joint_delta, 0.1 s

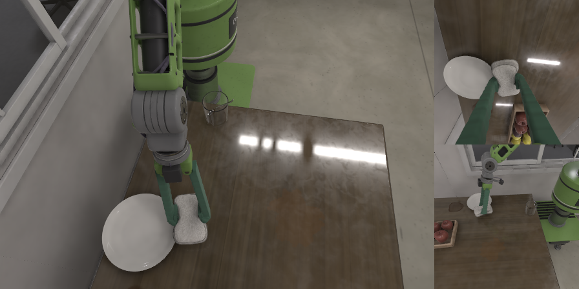R joints 80 54 75 3 35 -7, 210 -760 79, 8 -26 -96, 97 26 0, 52. Torso joints 115. Camera 345 -920 742, -13 48 -87, 98 19 -5

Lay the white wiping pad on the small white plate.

R541514469509517455498
